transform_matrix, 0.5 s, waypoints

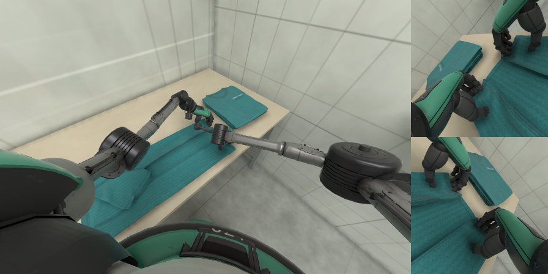R 505 39 818, 0 0 -100, 97 -25 0, 40, tips 15 19 125, 21 74 125, 4 73 125, -12 72 122, -27 74 109. L 608 163 818, 1 0 -100, -49 87 -1, 40, tips 14 -18 125, 21 -73 126, 4 -73 125, -12 -71 122, -28 -73 109. Base. Head 14 49. Camera 95 19 1378, 60 16 -78, 25 -97 -1
right matrix: 0.247 0.969 0.004 0.505 0.969 -0.247 -0.004 0.039 -0.002 0.004 -1.000 0.818; gripper: 0.040; thumb: 0.015 0.019 0.125; index: 0.021 0.074 0.125; middle: 0.004 0.073 0.125; ring: -0.012 0.072 0.122; little: -0.027 0.074 0.109
left matrix: -0.869 -0.495 0.006 0.608 -0.495 0.869 -0.004 0.163 -0.003 -0.006 -1.000 0.818; gripper: 0.040; thumb: 0.014 -0.018 0.125; index: 0.021 -0.073 0.126; middle: 0.004 -0.073 0.125; ring: -0.012 -0.071 0.122; little: -0.028 -0.073 0.109
base: 0.000 0.000 0.000
head: 0.248 0.849

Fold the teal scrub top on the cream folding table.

right matrix: 0.247 0.969 -0.002 0.503 0.969 -0.247 -0.004 0.041 -0.005 -0.001 -1.000 0.815; gripper: 0.023; thumb: 0.015 0.027 0.125; index: 0.021 0.065 0.126; middle: 0.004 0.064 0.125; ring: -0.012 0.060 0.122; little: -0.027 0.064 0.109
left matrix: -0.869 -0.495 -0.002 0.605 -0.495 0.869 0.001 0.165 0.002 0.002 -1.000 0.813; gripper: 0.022; thumb: 0.015 -0.027 0.125; index: 0.021 -0.063 0.126; middle: 0.004 -0.063 0.125; ring: -0.012 -0.060 0.122; little: -0.028 -0.063 0.109
